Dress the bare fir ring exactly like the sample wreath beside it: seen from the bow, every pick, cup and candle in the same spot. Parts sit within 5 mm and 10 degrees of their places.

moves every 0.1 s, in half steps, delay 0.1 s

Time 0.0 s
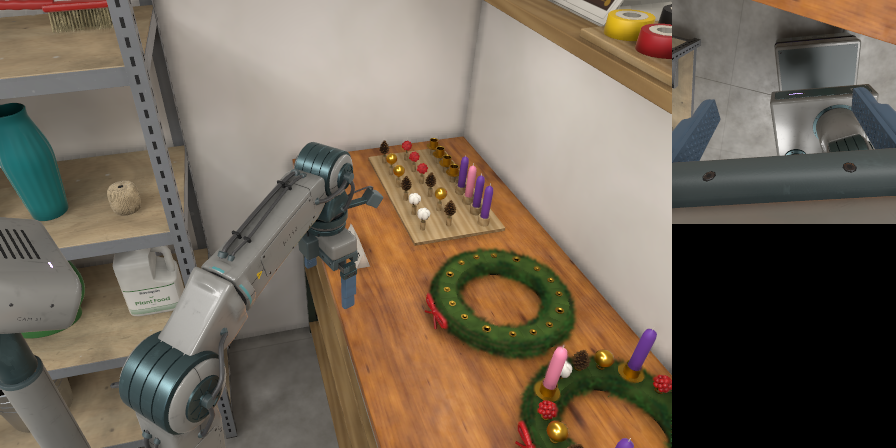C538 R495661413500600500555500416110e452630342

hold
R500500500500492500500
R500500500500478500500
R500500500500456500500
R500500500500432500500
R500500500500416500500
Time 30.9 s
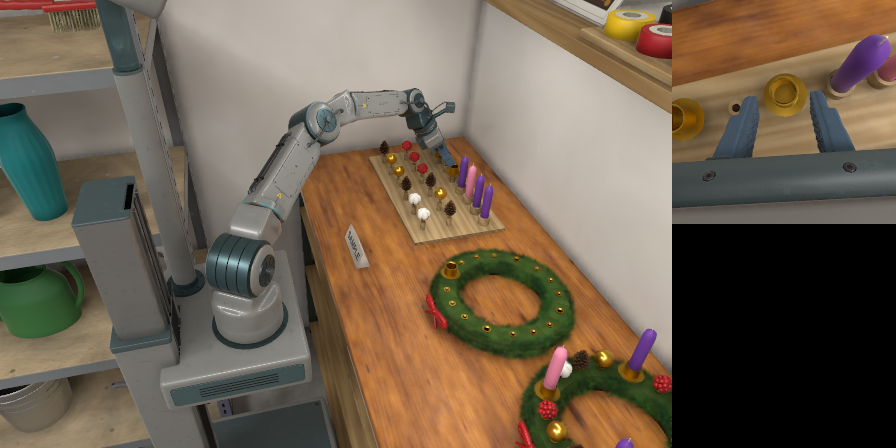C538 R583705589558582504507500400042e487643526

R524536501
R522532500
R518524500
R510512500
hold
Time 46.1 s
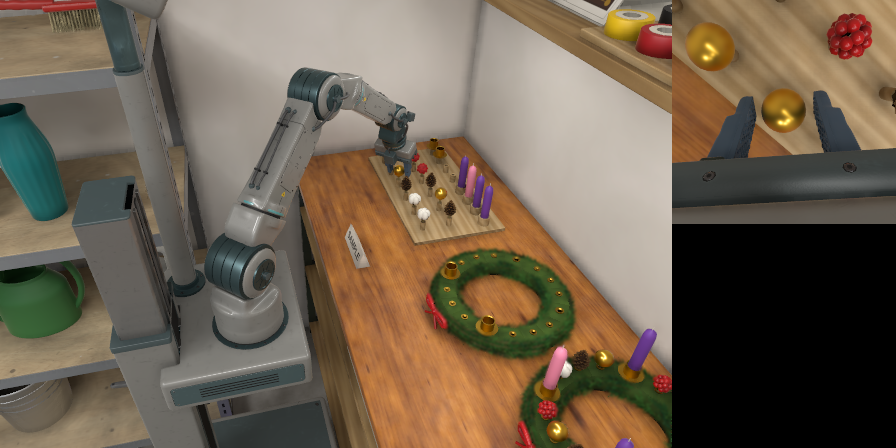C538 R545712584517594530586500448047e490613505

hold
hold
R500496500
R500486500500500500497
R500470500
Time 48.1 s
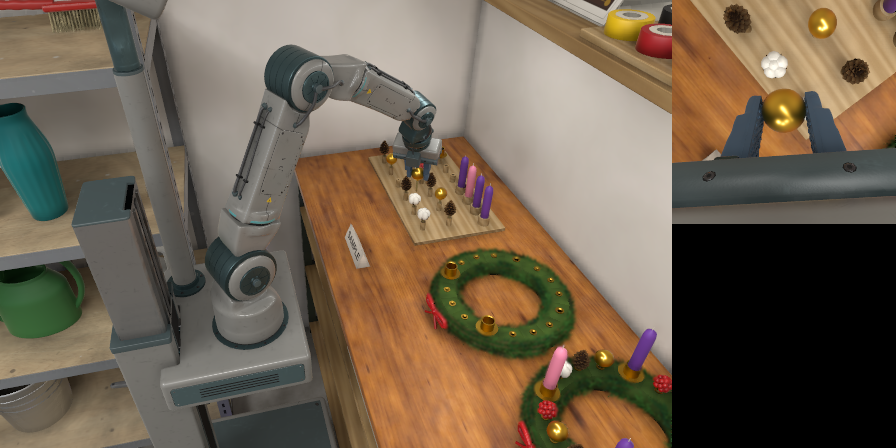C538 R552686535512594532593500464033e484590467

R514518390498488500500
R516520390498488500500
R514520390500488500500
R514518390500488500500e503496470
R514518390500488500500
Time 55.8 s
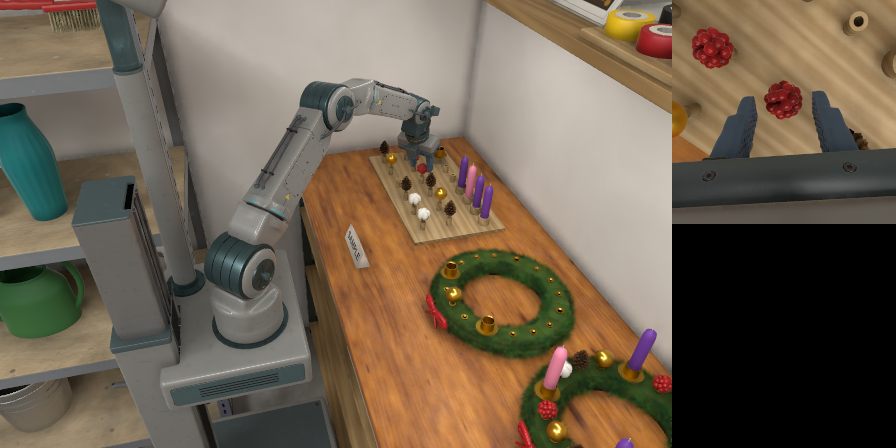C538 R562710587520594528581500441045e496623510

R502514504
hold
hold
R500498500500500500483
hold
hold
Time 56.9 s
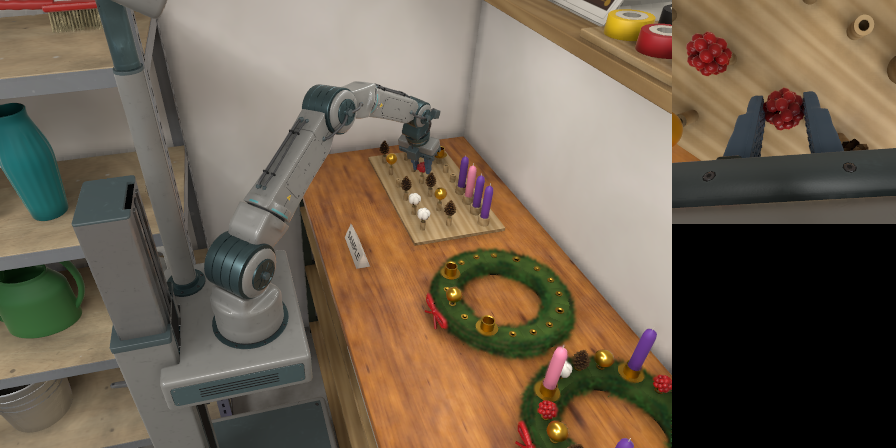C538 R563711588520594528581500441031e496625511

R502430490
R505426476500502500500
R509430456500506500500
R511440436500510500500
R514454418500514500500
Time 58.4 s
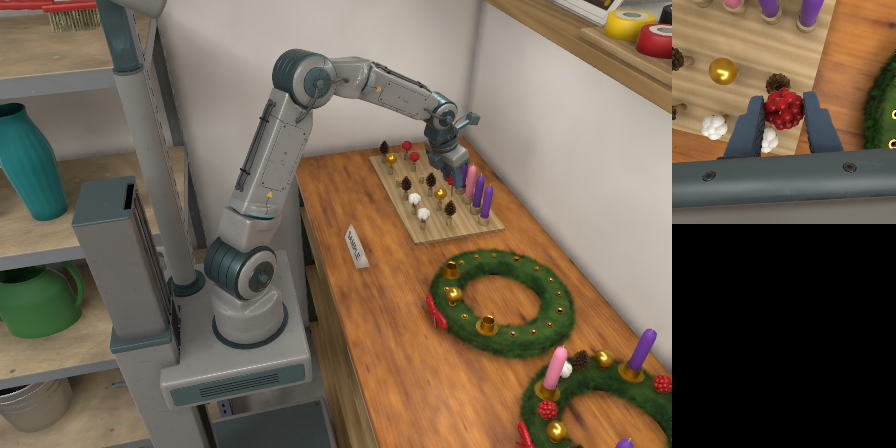C538 R574687528530594518550500414031e486595481

R519514386500524500500
R519514386500524500500
R519516388498524500500
R519516388498524500500
R519516386500526500500
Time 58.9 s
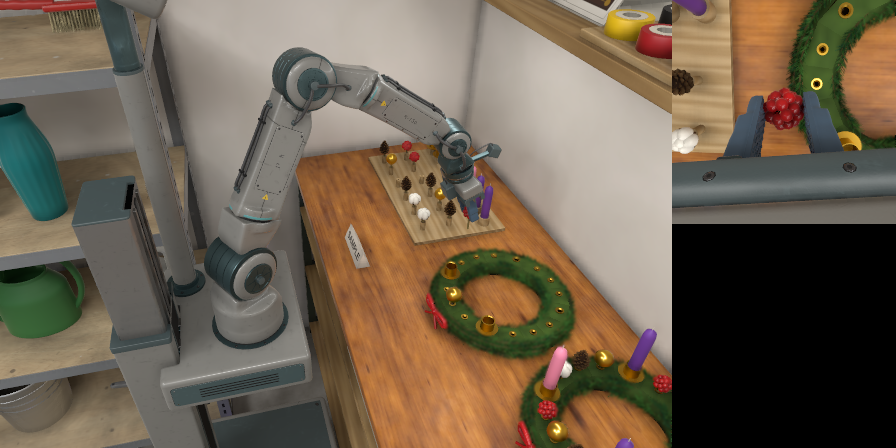C538 R579691499533594511530500405031e487592472

R519516386500526500500
R519516386500524500500
R519516388500524500500
R519516388500526500500
R519516388498524500500
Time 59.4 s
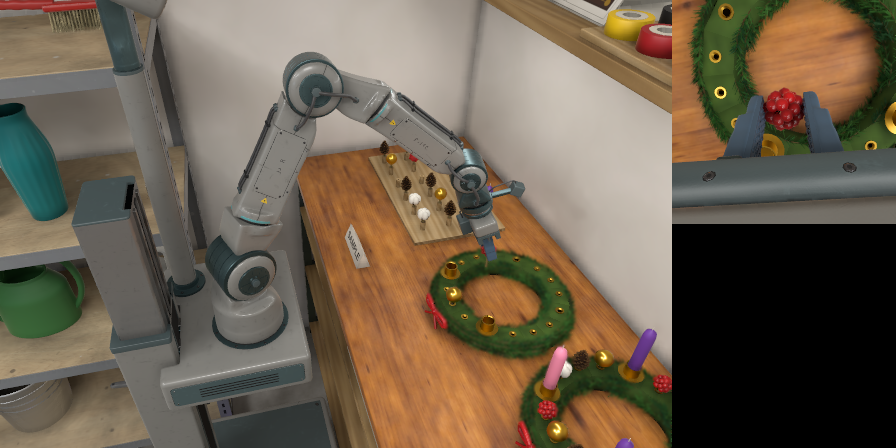C538 R585695469534594503508501400031e491592465

R519514388498522500500
R520514390500518500500e531512475
R518514396500512500500
R514512414
R511508440500502500500
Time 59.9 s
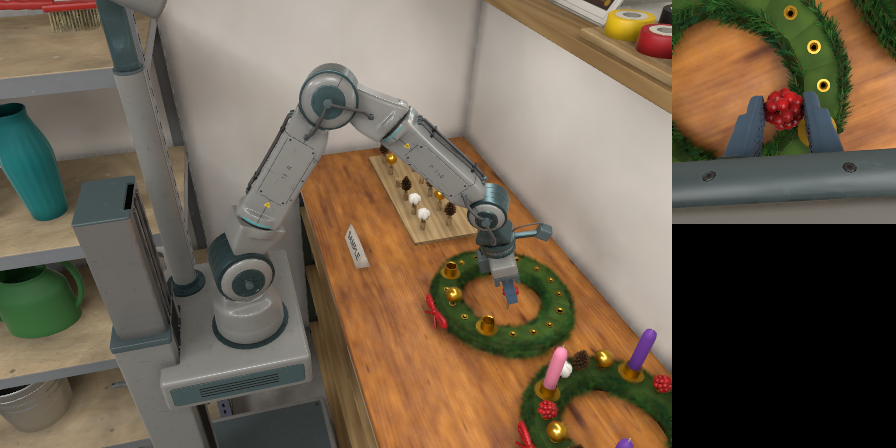C538 R590699440534594497491500400031e499594458

R505504468
R502502488
hold
hold
hold
hold
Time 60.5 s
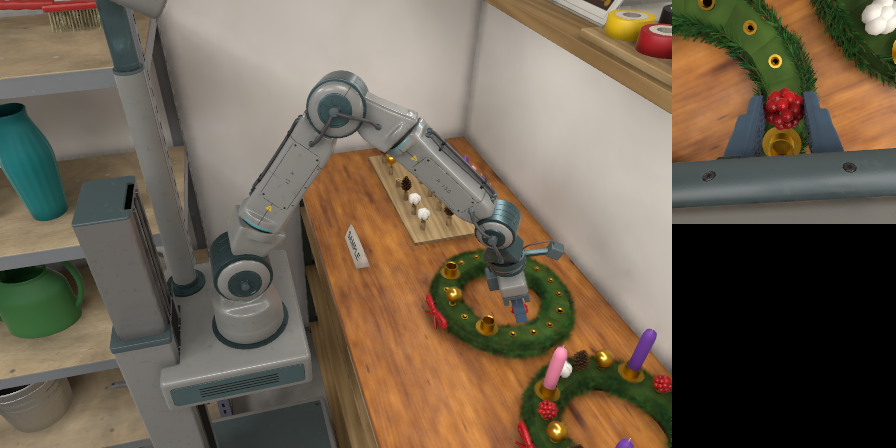C538 R592700432534594497490500401031e502595454

R500500502
hold
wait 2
R498510500
R498522500
R498530500
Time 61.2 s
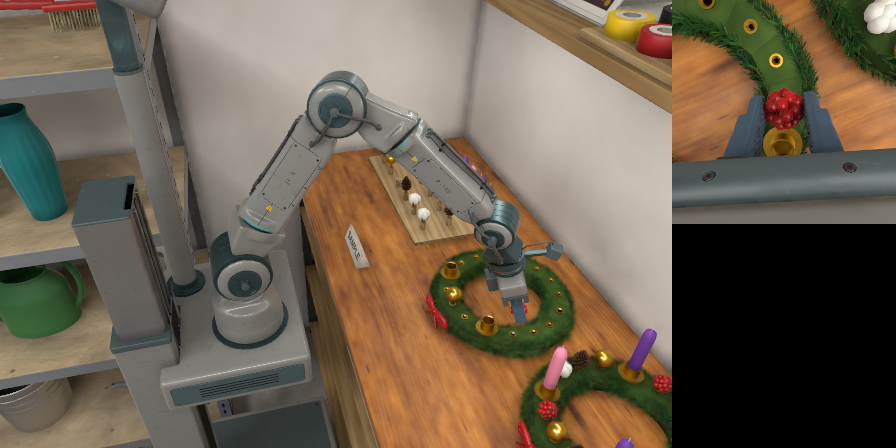C538 R591701432534594497490500401031e502596454

R500532498
R498536498
R500540500
R500538500
R500528500
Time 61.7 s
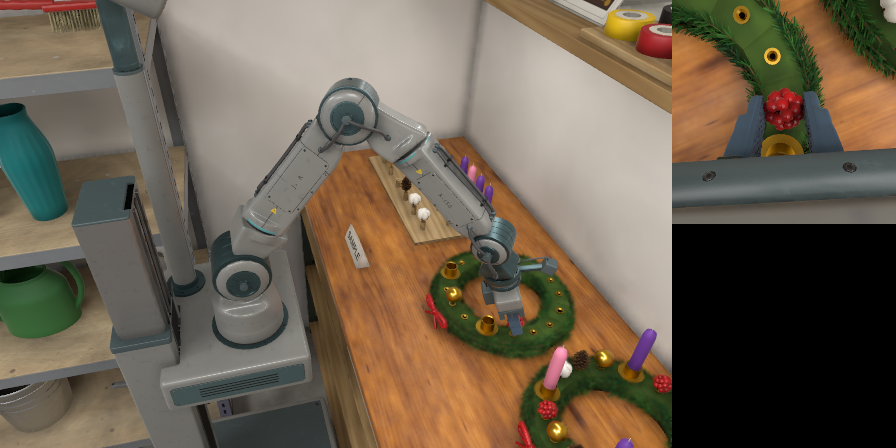C538 R591711432534594497490500401031e506598453

R498516500
hold
hold
hold
R500504500500500500510
R500504500500500500509
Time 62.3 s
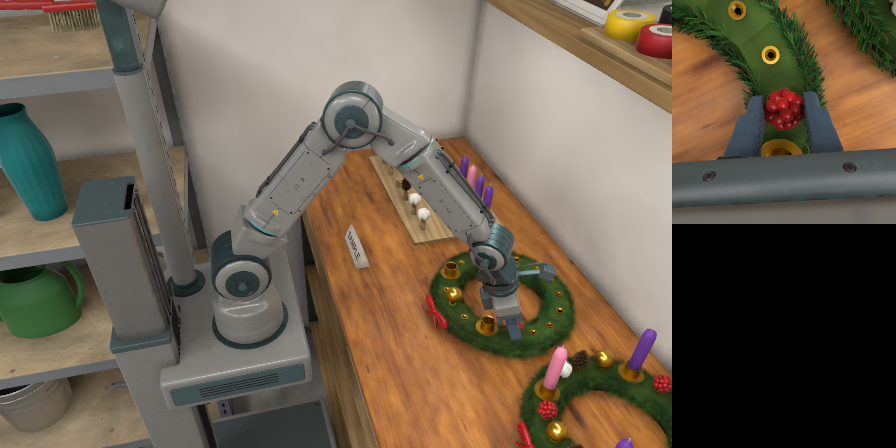C538 R591713432534594497490500401031e508600452

hold
hold
R498490500
R492478502
R484464512
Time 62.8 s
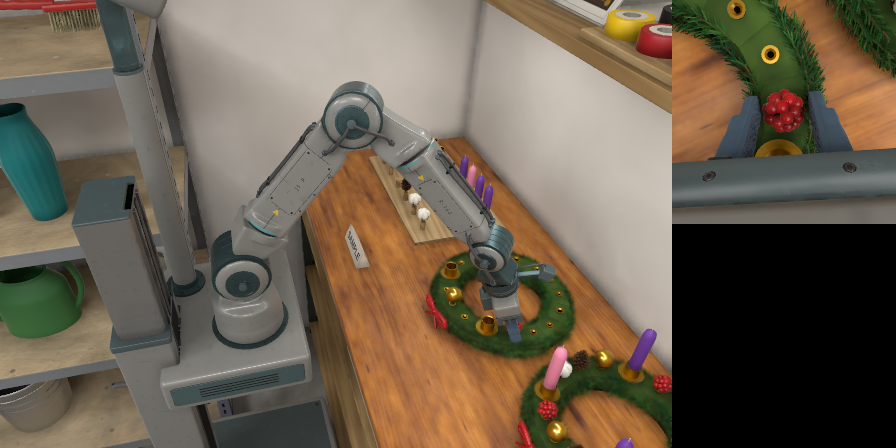C538 R591713432534594497490500401040e508600452

R479452528
R475450557500496500500
R472458583500492502500
R472470601500488502505
R476478609500484500500
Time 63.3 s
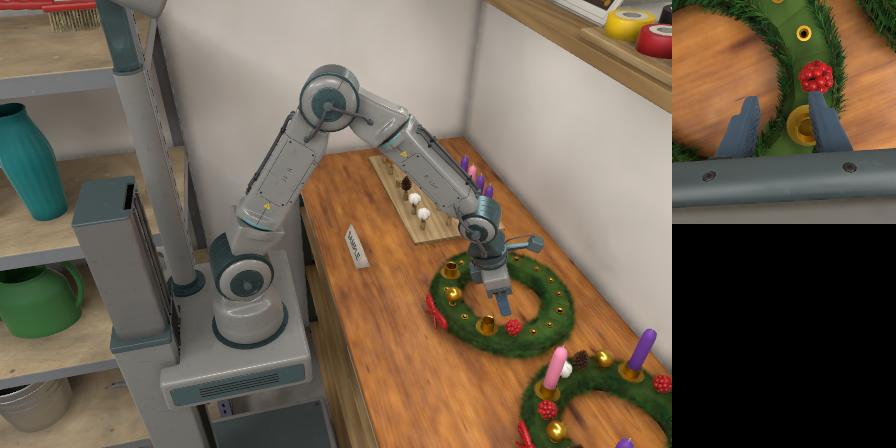C538 R585702443534594498493500400040e497593457

R479486613500480500500
R479490613500478500500
R479494615500476500500
R481496614500476500500e483502534
R483498614500476500500e487504536
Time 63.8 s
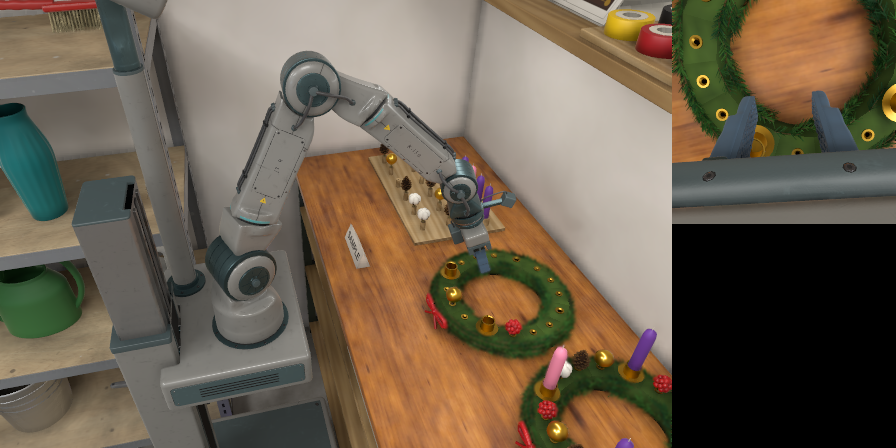C538 R579699472534594503510500401045e489591465

R483500614500476500500e491506534
R483500612500478500500e493508532
R483498614500478500500e495510534
R483498614502476500500e497512536
R483500614502476500500e499514536
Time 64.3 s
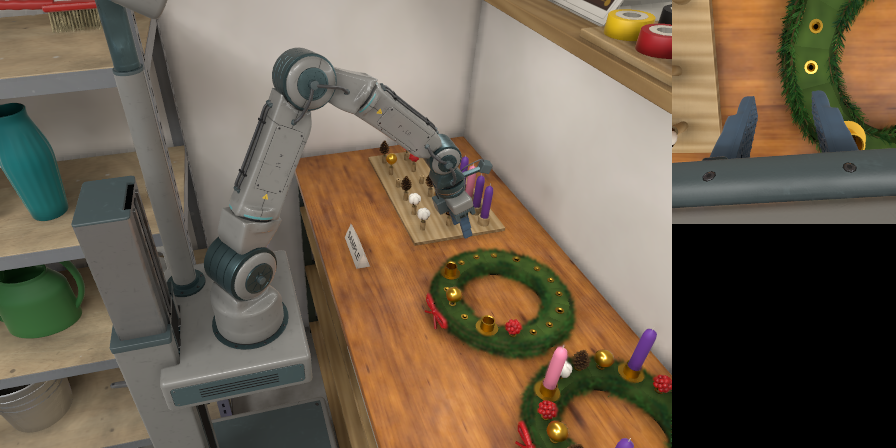C538 R574698502533594510530499405045e486593475

R483500612500476500500
R483498612500476500500
R481498614500476500500
R483500612502478500500
R483500614502478500500
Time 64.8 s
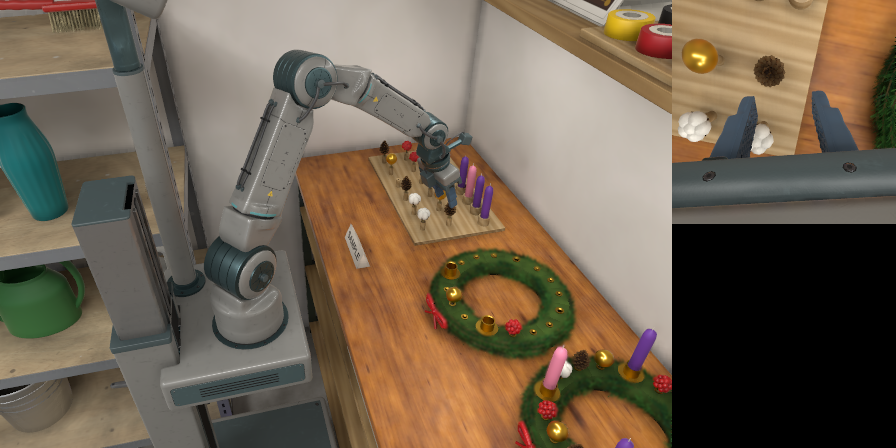C538 R569698531530594517550499414045e486597485

R483500612500478500500
R481498614500476500500
R481500614500476500500
R483500612502476500500
R483500612502476500500
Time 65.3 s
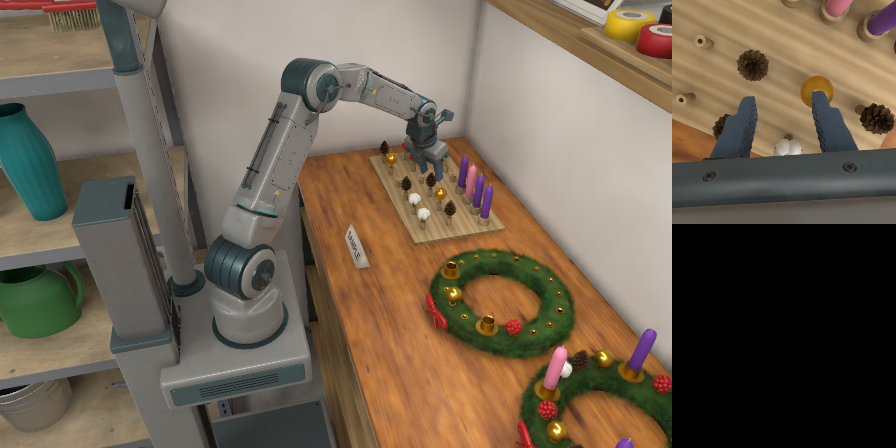C538 R564698561525594522567500426045e489605496

R483498612500478500500
R483500614500482500500
R480506610502486500500e507568560
R484512602502490500500
R486518582502494500500
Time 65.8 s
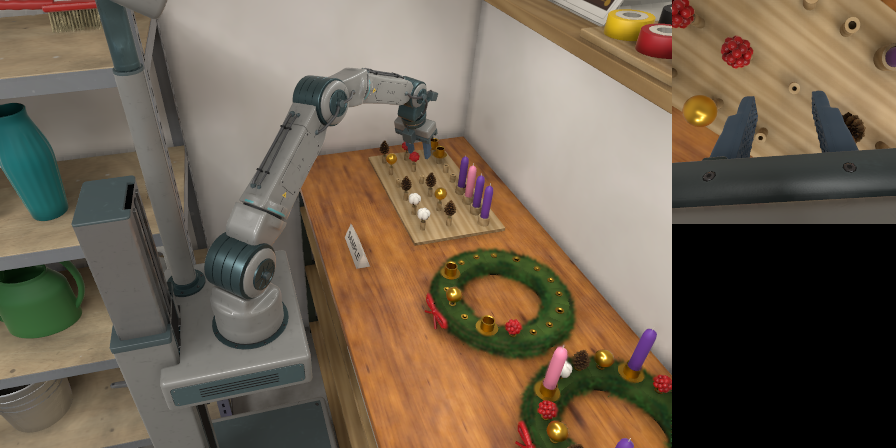C538 R559698591521594527579500439045e492620510

R493524550
R496518522
R500508508
R500502502
hold
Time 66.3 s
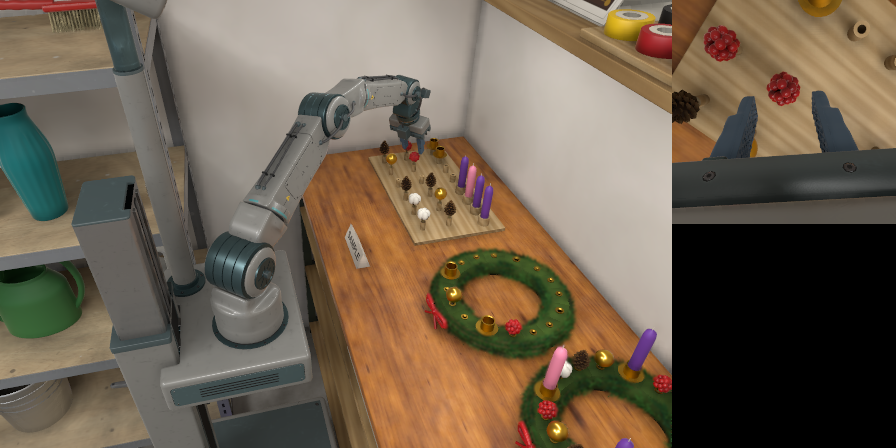C538 R557703603520594528581500441045e494632517

hold
hold
hold
R500500498
hold
hold
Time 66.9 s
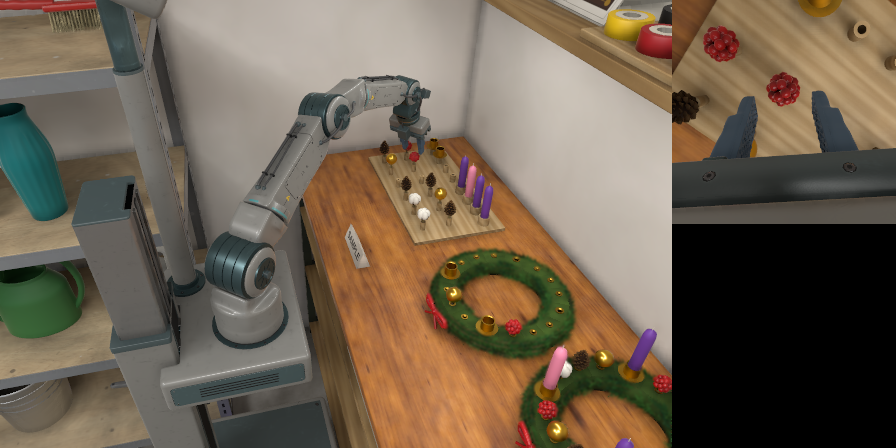C538 R557703603520594528581500441045e494632517

hold
R502510502
R502520506
R506534510
R508540512
R508540510
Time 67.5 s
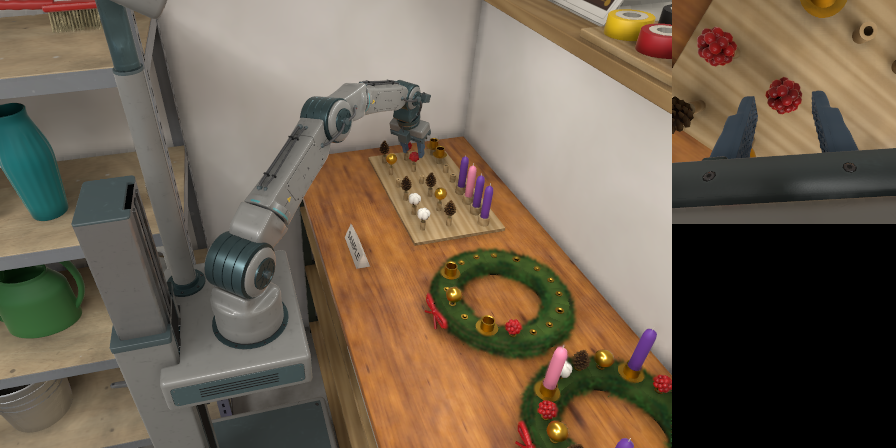C538 R558708604520594528581500441045e495635518

R506528508
R504512504
R502504500
R500500500
R500500500500498500483
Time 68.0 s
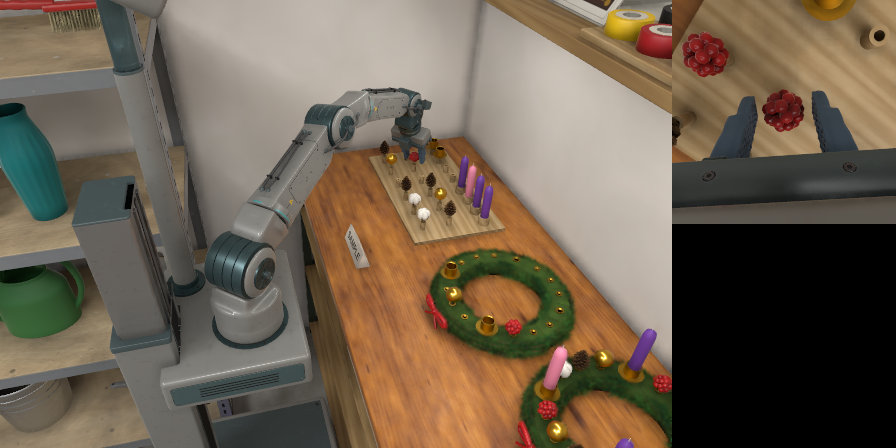C538 R559713606520594528581501441045e496640520

hold
hold
hold
R500496500
R500484500500500500496
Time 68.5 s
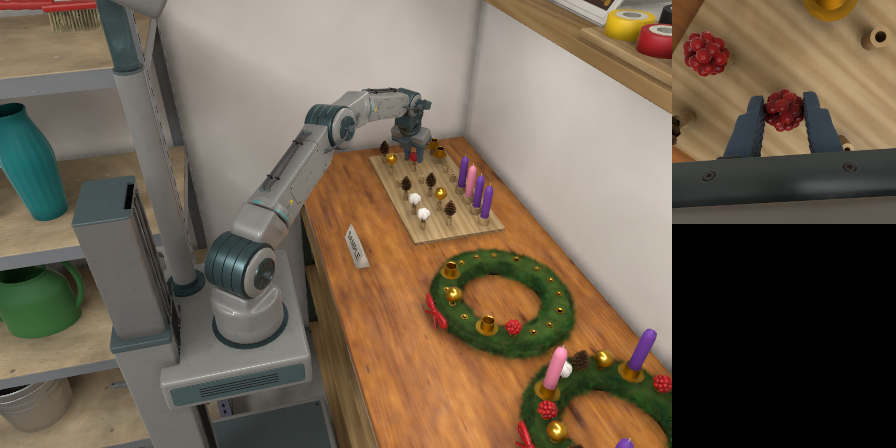C538 R559713606520594528581501442031e496640520

R500468500
R500450498
R500438492
R501432476
R501436454
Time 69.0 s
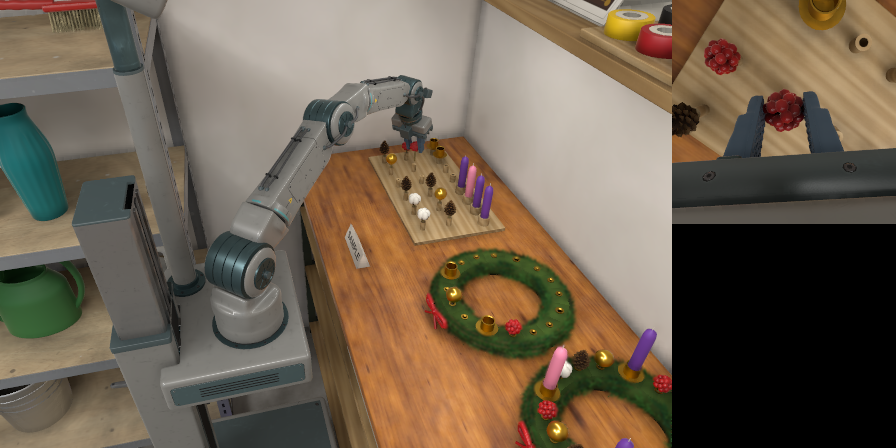C538 R559702605520594528581500442031e496636518

R500446428500498500500
R500458406498494500500
R502470392498492500500
R501480384500492500500
R499488382500490500500
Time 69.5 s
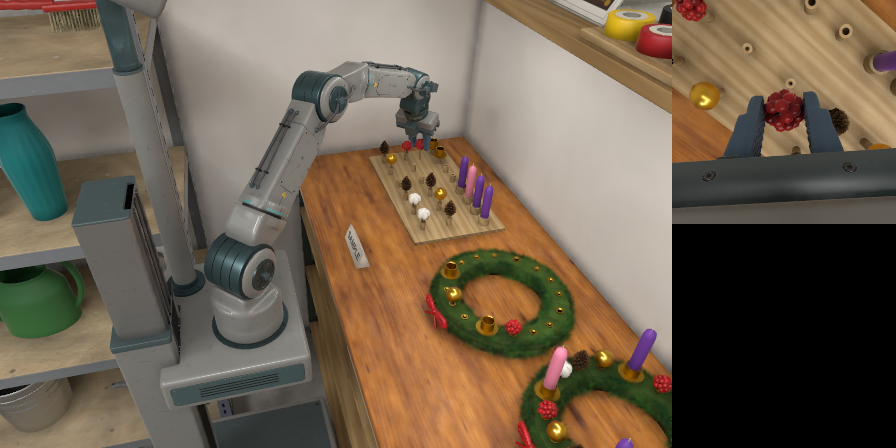C538 R560690583519594529584500445031e492615505

R499494382500490500500e488438428
R501498384498490502500
R501502384498492502500
R501504382500490500500
R501506382500490500500
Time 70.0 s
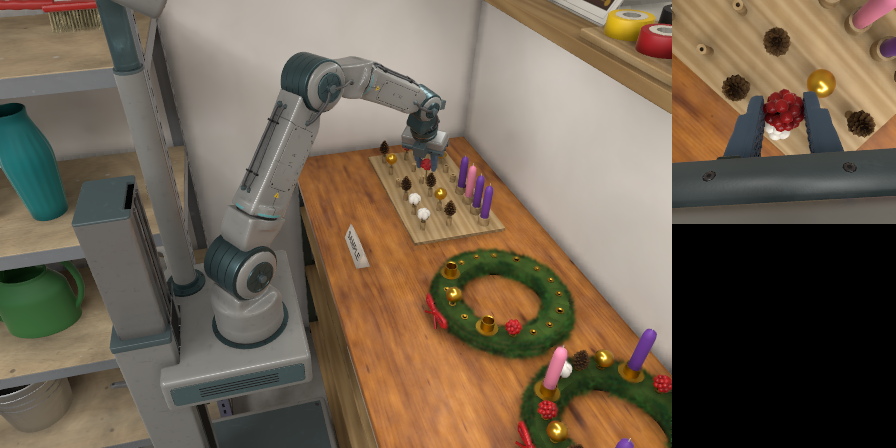C538 R560690552516594530588500452031e490599485

R501506382498490500500
R501506384498492502500
R501506384500492500500
R501508384500490500500
R501508382500490500500
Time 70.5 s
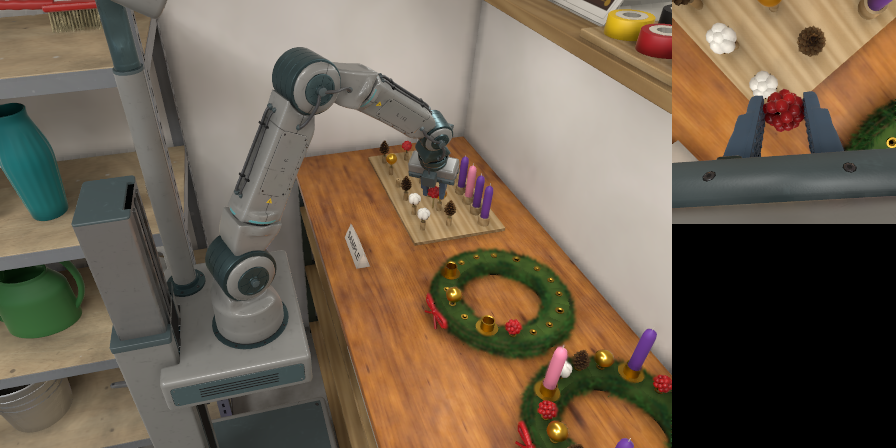C538 R561691522514594532592500460031e488591467

R501508384500490502500
R501508384500490502500
R501508384498490500500
R501508384498492500500e493494468
R501510384500492500500e497496472
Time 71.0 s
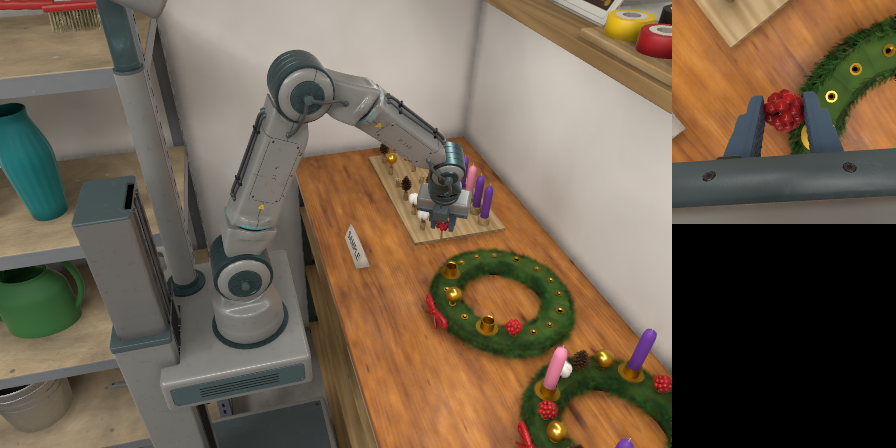C538 R561693491511594533595500469031e486587454

R502516390500494500500e505500470
R502522400500496500500
R500526430
R501526462
R500518486
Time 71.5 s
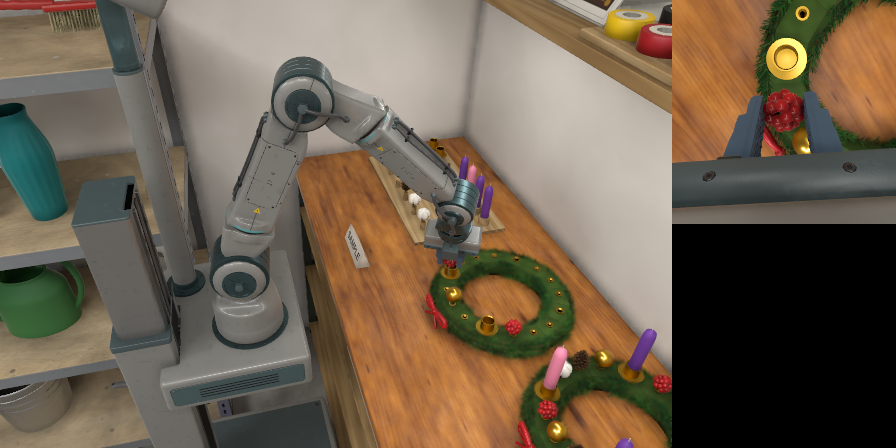C538 R562698467510594534596500472031e488588447

R500508496498500500500
hold
hold
hold
hold
R498510498
